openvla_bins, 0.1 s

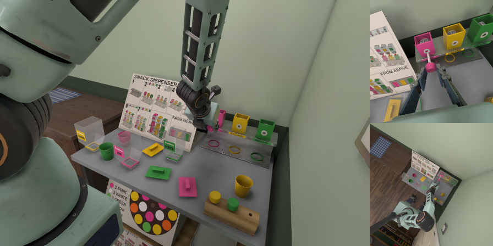R 100 15 721, 28 33 90, 89 26 -37, 30. Base. Camera 506, 5 -88 -48

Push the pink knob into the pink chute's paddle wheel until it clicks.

128 128 129 128 128 128 1 128 128 128
